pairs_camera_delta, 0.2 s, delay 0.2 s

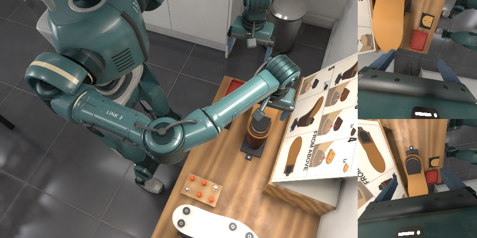R 242 -25 844, 5 39 92, -94 -28 17, 110. L 224 -215 938, 9 47 88, -91 -32 27, 110. Base. Camera 1054, -9 -47 -88

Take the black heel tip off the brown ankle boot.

R: position x=+13 y=-6 z=-4 rotation rx=-5.3 ry=+3.4 rz=+3.1 | L: position x=+0 y=+0 z=+0 rotation rx=+0.0 ry=+0.0 rz=+0.0 | base forward=+0 left=+0 turn_left=+0.0
